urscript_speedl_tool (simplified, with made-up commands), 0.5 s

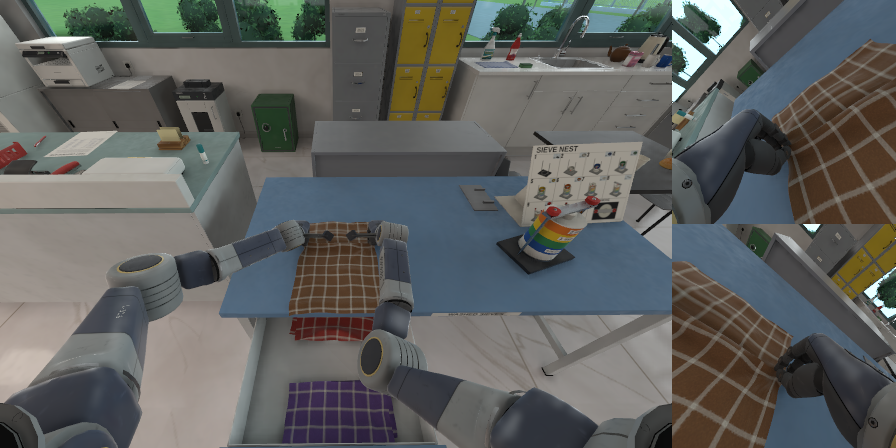R 128 652 570, -1 99 13, 0 -13 99, 0, tips 18 50 120, 24 58 126, 4 50 123, -13 50 122, -28 51 109. L -108 652 569, 0 99 13, 0 13 -99, 0, tips 16 -49 120, 20 -59 126, 4 -51 123, -13 -50 121, -28 -52 110. Base. Head 0 44. Camera 1478, 0 70 72, 100 0 0

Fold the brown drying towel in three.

right: speedl(in_tool([0.001, 0.014, -0.102, -0.15, 0.00, 0.00]), a=5)
right: rq_move(255)
right: set_thumb([0.000, 0.000, 0.000])
right: set_index([0.000, 0.000, 0.000])
right: set_middle([0.000, 0.000, 0.000])
right: set_ring([0.000, -0.002, 0.000])
right: set_little([0.000, 0.000, 0.000])
left: speedl(in_tool([0.000, -0.015, -0.101, 0.14, 0.00, 0.00]), a=5)
left: rq_move(255)
left: set_thumb([0.000, 0.000, 0.000])
left: set_index([0.000, 0.000, 0.000])
left: set_middle([0.000, 0.000, 0.000])
left: set_ring([0.000, 0.000, 0.000])
left: set_little([0.000, 0.002, 0.000])
set_base([0.000, 0.000, 0.000])
set_head([0.00, 0.00])
